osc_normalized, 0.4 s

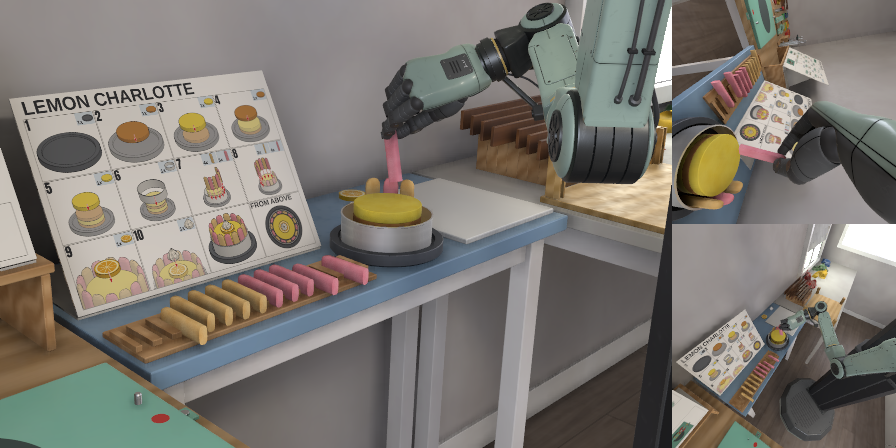R 146 -492 197, 36 -64 -68, 92 37 15, 0, tips 19 44 148, 22 69 150, 8 54 76, -14 51 68. Base. Camera 590 749 486, -26 -91 -32, -96 27 2

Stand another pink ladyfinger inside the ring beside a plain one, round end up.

[-0.299, -0.092, -0.054, -0.466, 0.083, -0.187, 1.00, 0.000, 0.000, 0.000, 0.000, 0.000, 0.000, 0.000, 0.000, 0.000, 0.000, 0.000, 0.000, 0.000, 0.000, 0.000]
